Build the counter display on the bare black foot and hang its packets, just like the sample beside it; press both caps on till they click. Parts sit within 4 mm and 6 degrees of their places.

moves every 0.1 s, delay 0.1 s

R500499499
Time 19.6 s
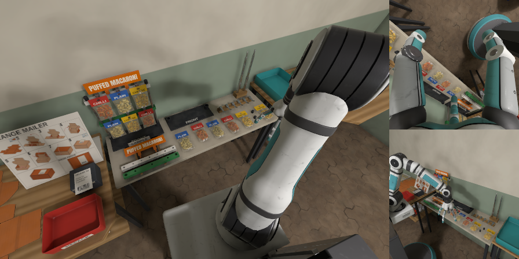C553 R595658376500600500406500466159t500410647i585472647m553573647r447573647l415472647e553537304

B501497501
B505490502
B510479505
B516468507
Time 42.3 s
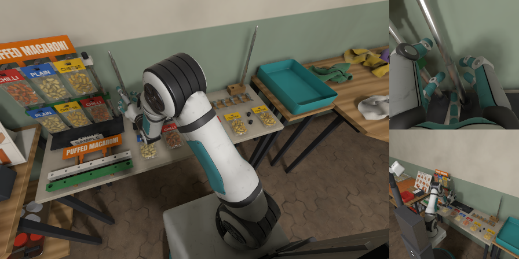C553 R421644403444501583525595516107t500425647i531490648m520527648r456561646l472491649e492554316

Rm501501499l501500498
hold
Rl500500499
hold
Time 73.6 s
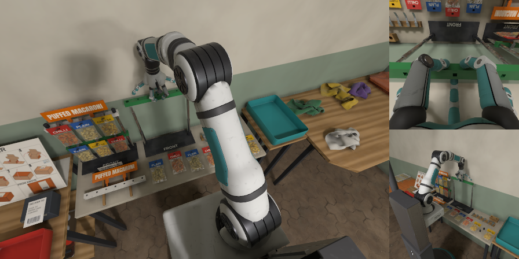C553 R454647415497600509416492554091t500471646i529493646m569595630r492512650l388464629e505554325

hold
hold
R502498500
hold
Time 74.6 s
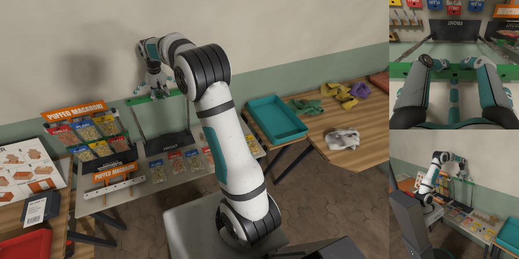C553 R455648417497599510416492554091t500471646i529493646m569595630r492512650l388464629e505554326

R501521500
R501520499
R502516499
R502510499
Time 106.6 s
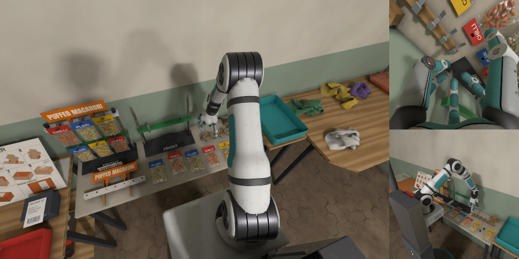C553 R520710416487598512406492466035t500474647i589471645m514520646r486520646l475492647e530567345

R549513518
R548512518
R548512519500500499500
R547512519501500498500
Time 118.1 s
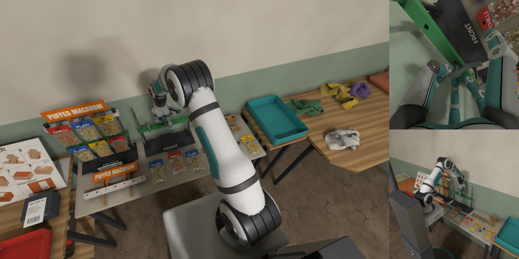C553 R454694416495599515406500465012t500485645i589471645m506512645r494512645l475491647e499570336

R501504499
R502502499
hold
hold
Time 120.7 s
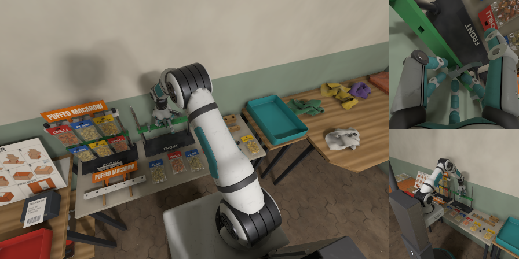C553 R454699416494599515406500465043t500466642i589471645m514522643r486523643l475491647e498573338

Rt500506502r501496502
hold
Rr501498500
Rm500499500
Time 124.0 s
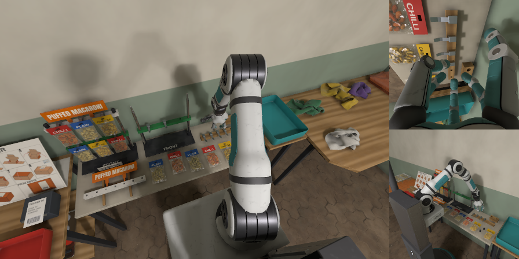C553 R539713425510596525563475573035t500473646i589471645m514520646r486520646l475491647e534571348

R528517511502528505500
R524515510502525504500
R520514509501521503500
R514516508501516503500
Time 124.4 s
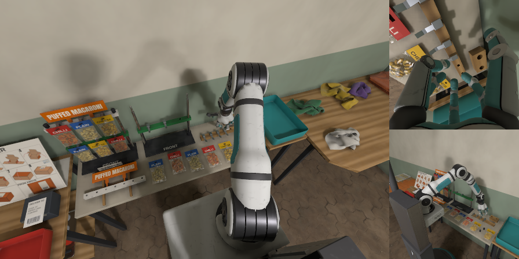C553 R549720429512597522586478547035t500473646i589471645m514520646r486520646l475491647e538578351

R510519508501511502500
R505517507500506501500
R500513504
R499507502
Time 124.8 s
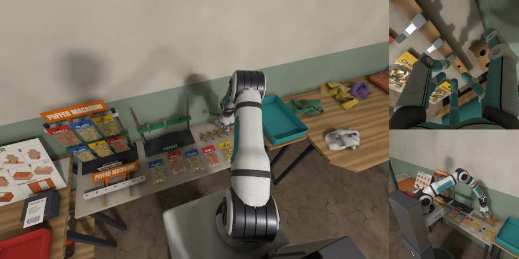C553 R553728432513597520592481534035t500473646i589471645m514520646r486520646l475491647e541587355

hold
hold
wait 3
R499499499
hold
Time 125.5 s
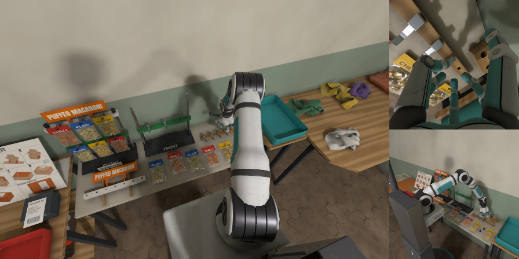C553 R552729433513597521592481534035t500473646i589471645m514520646r486520646l475491647e541589356

hold
hold
Rt500502500i524492484l436480498
Rt500505498i523492486m497496498r503496498l414472483
Rt500501500i520493486m500500501r500499500l422475478
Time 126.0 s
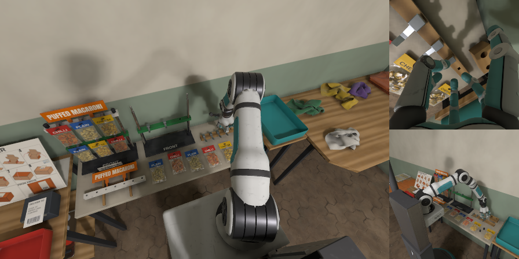C553 R552729433513597521592481534033t500475646i605466636m514519646r486519646l428477651e541589356

Rt500503499i507498494m498498499r502497499l459487478
Rt500510496i498501502m495493496r505493496l490497493
Rt500500501i502500499m501501500r499502501l495499496
Rt500497502
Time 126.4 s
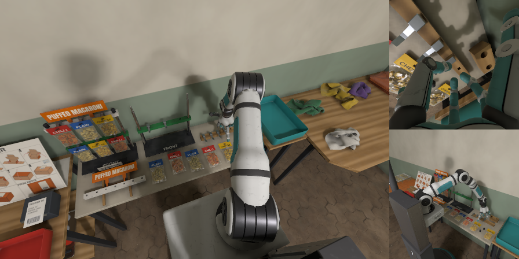C553 R552729433513597521592481534022t500481644i610464631m511515644r489515644l390464631e541589356

R500504499
R500513500
R499520501501501500500
R499522501
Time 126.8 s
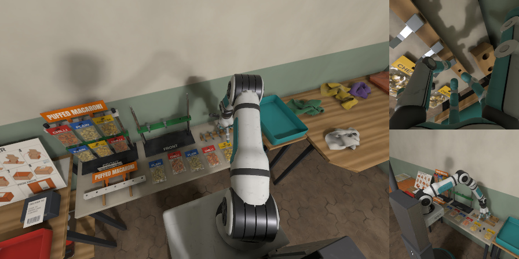C553 R552733433513597521592481534033t500476647i613464629m514519646r486520647l387464629e541591357

R500519501
R501514500500500500500
R500507499
R500502499
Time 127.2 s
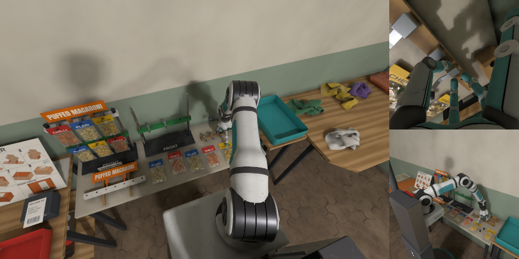C553 R552741434513597521592481533033t500476647i613464629m514520646r486520647l387464629e541599358

hold
hold
Rt500503501m499498501r502497500
Rt500506501m497495501r504494500
Rt500509500m494492500r506491500
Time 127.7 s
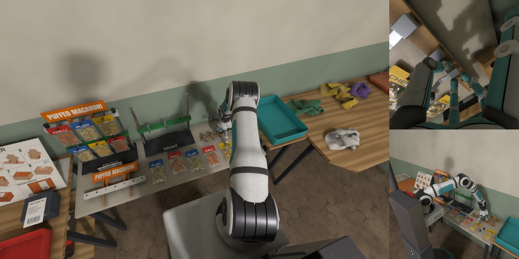C553 R552741434513597521592481533030t500478647i613464629m514519647r487519647l387464629e541599359

Rt500505500r503495500
Rt500500499m496495499r504495499
Rt500510494i499500501m495492495r505492494l501500501
Rt500527481i496501503m487480484r515479483l505501504
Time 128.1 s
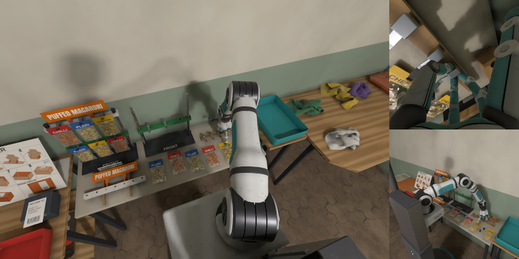C553 R552741434513597521592481533017t500483646i613464629m509514647r491513647l387464629e541599359

Rt500540465i494502505m480471471r520470470l506502505
Rt500542459i494502505m480469468r520468467l506502505
Rt500541460i494502505r519468468l506502505
Rt500540461i494502505m483468470r518468469l506502505
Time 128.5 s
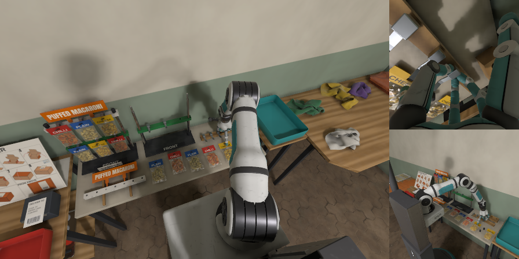C553 R552742434513597521592481533013t500485645i606466635m506513645r494512645l394466635e541599359

Ri494502505l506502504
Ri494502504l506502504
R501493499i494502504m484468470r517467469l507502504
R501484499l507502504
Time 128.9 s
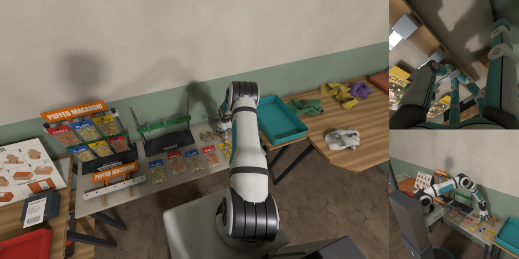C553 R552741433513597521592481533013t500485645i600468640m506513645r494512645l400468639e541599359

R501478499i495501503l507502504
R501476499m485467470l507502504
R501479499
R501485499r516466468l504501502
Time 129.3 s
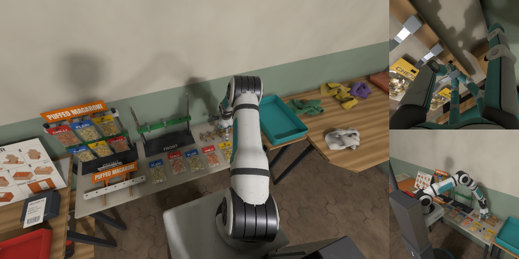C553 R552733433513597521592481533012t500485645i595469643m506512645r494512645l408470644e540593357

R501490499
Rm485467470r515466469
hold
Rt500541460m486467471
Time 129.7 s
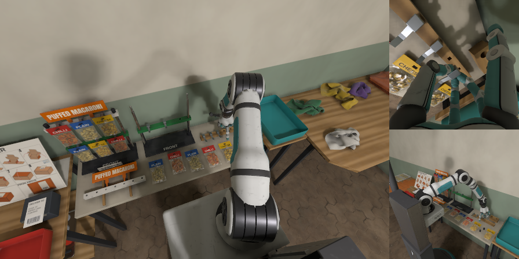C553 R552730433513597521592481533012t500485645i594469643m506512645r494512645l411471645e541589356

hold
Ri495502501r514466469
Ri486505505
Ri472509510r514467470
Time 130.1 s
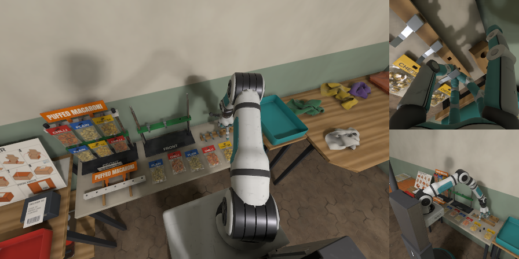C553 R552730433513597521592481533012t500485645i591470644m506512645r494511645l411471645e541590356

Ri471509508
Ri471509505
Ri471510502
Ri471510499
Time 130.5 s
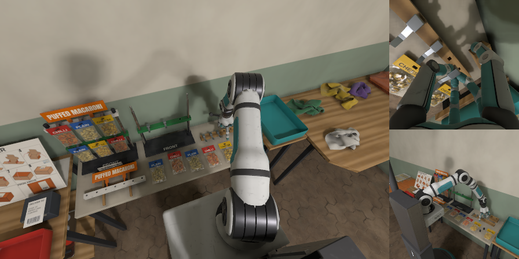C553 R552730433513597521592481533012t500484645i555482653m506511644r494511644l411471645e541590356

Ri475508497
Ri483505496
hold
hold
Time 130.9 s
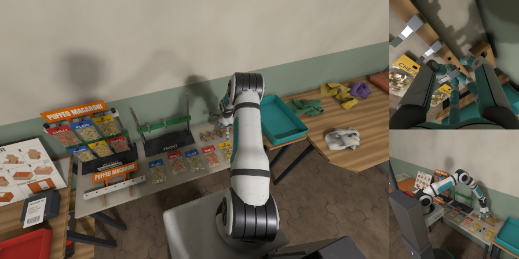C553 R552730433513597521592481533012t500484645i530490650m506511644r494511644l411471645e541590356

R495494488
R489488475
R482482466
R476478461499500501500
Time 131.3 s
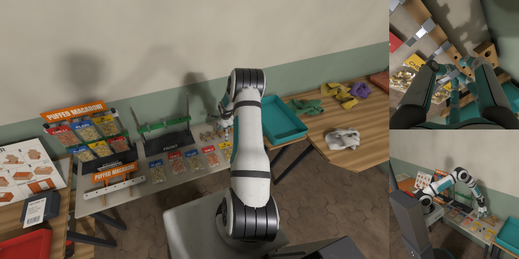C553 R549727426513597521592481533012t500484645i529490650m506511644r494511644l411471645e539585354

R470475461
R467474465
R463473470500500501500
R460472475
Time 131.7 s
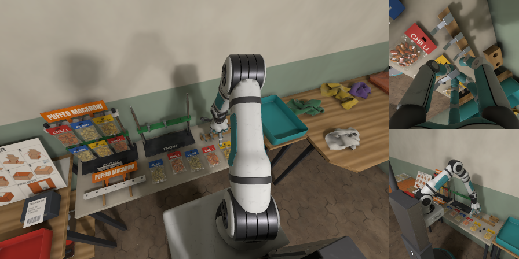C553 R534714409512597521593482533012t500484645i529490650m506511644r494511644l411471645e530566344

R457472479499500501500
R456472482
R456471484499500501500
R456471484
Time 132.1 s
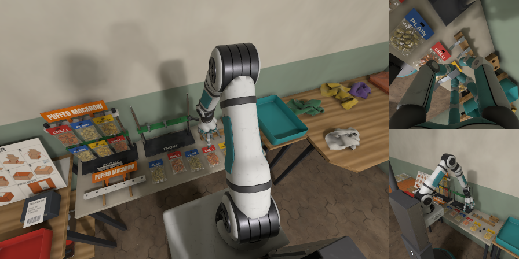C553 R517704402511597521593483533012t500484645i529490650m506511644r494511644l411471645e523558336

R455471485
R455472487499499502500
R455473494
R456475504
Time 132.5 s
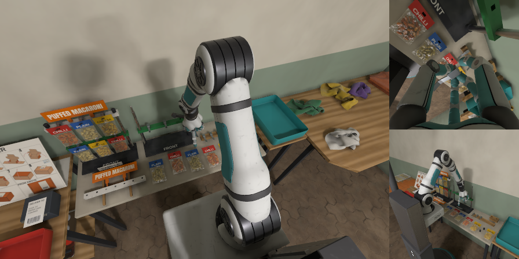C553 R495690396509598520593484534012t500484645i529490650m506511644r494511644l411471645e514549325

R460481521
R467487536499500502500
R475494545
R483498547
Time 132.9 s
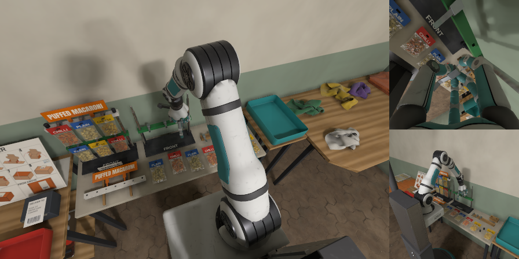C553 R479684409508598519593486534012t500484645i529490650m506511644r494511644l411471645e508555329

R492506540
R499511530501500501500
R504512519
R505510510
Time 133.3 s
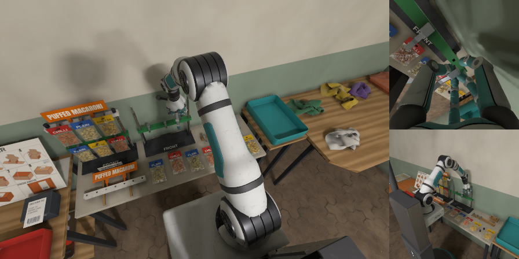C553 R477689423508598518593486534012t500484645i529490650m506511644r494511644l411471645e506565337

R504505504
hold
hold
R501499499
hold
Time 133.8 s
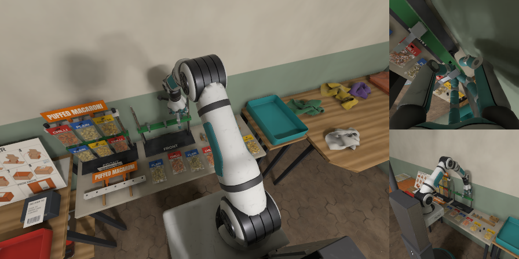C553 R478690424507598519593486534012t500484645i529490650m506511644r494511644l411471645e506567338

hold
R502499499
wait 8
R502505499500501500500
R501509498
R501510498500501500500
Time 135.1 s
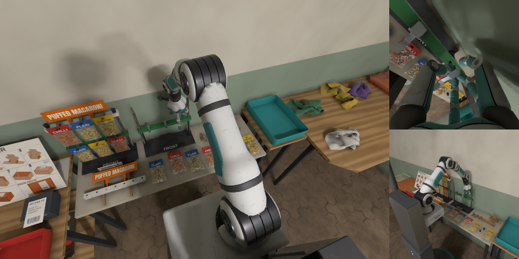C553 R478692424508598519593486533012t500484645i529490650m506511644r494511644l411471645e506568339

R501507499
R501506499
R501504499
hold
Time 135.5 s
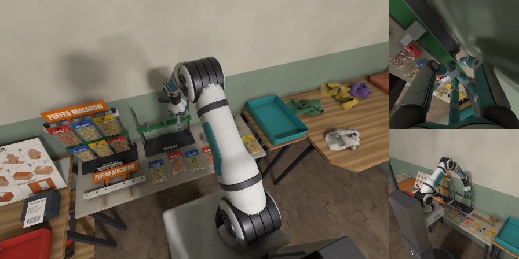C553 R478696424508598519593486533012t500484645i529490650m506511644r494511644l411471645e505569340

hold
hold
R502503500
R502507500
R502507500
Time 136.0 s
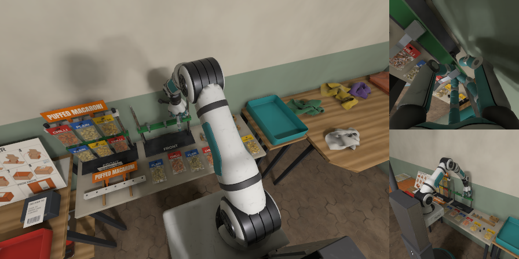C553 R478697424508598519593486533012t500484645i529490650m506511644r494511644l411471645e505570341

R501505499
R501502499
hold
hold
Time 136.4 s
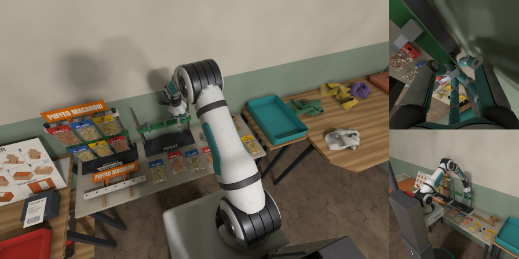C553 R478699424508598519593486533012t500484645i529490650m506511644r494511644l411471645e505571341

Rt500516487i496502497m502498496r499498495
Rt500486498m507510500r493510500
Rt500482496m507510499r492510499
Rt500479498m509509499r491509499
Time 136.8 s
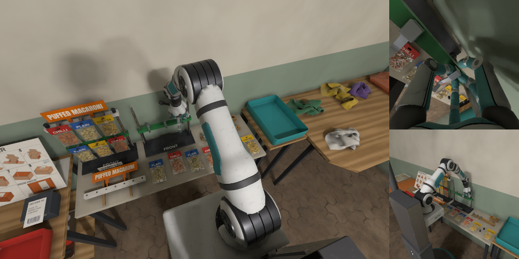C553 R478699424508598519593486533028t500476642i525492647m511518643r489518643l411471645e505571341

Rt500490502m506507500r493508500
Rt500502504m502501502r497502502
Rt500507505m499498503r500498503
Rt500507503r502496503
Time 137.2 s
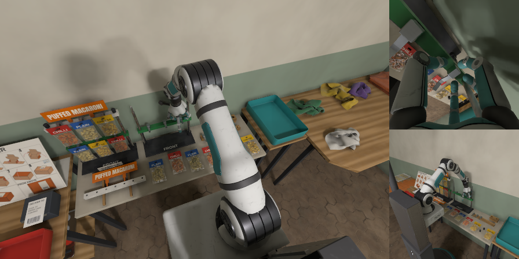C553 R478699424508598519593486533042t500469645i525492647m516523645r484523645l411471645e505571341

hold
Rm500498501
Rt500501500m500499501
hold
R501497499
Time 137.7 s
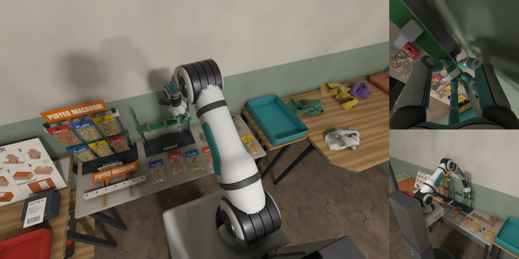C553 R478699424508598519593486533035t500473647i525492647m515520647r486520646l411471645e505571341

R499488495
R496478489
R491476477500498500500
R486479467499494500500
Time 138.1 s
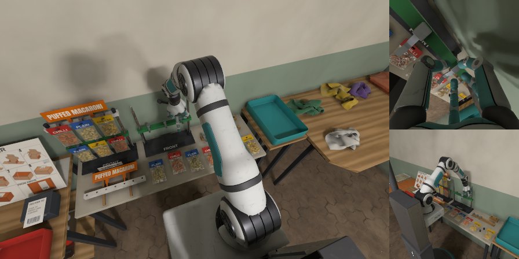C553 R476693421507598519593486533035t500474646i525492647m514520647r486520646l411471645e505568338

R478488463499486499500
R472496465498480498500
R468500465497477498500
R466501465497475498500
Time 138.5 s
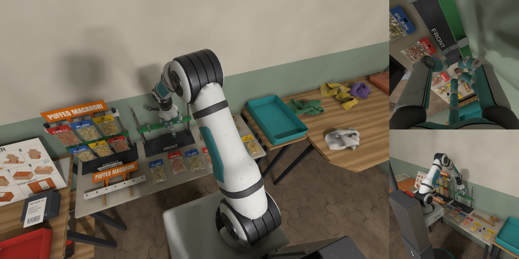C553 R466689406505598519583485554035t500474646i525492647m514520647r486520646l411471645e502559330

R465501464498474498500
R465501463498475499500
R466501463497475499500
R466502464497475498500
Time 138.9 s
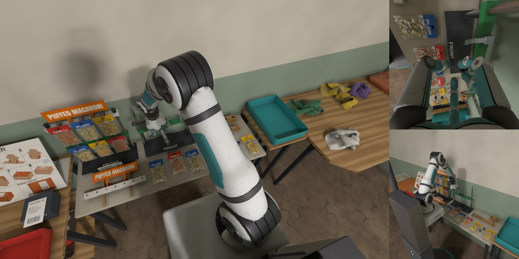C553 R448690387501599516552486584035t500474646i525492647m514520647r486520646l411471645e495557322

R466504465497475498500
R466507465497475499500
R467509465497474499500
R467511466498474498500
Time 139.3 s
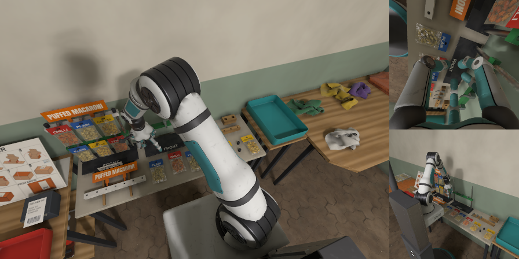C553 R435693374499599513520488597035t500474646i525492647m514520647r486520646l411471645e489557317

R468513466498475499500
R468515466497475499500
R468517467497475498500
R468519467498475498500
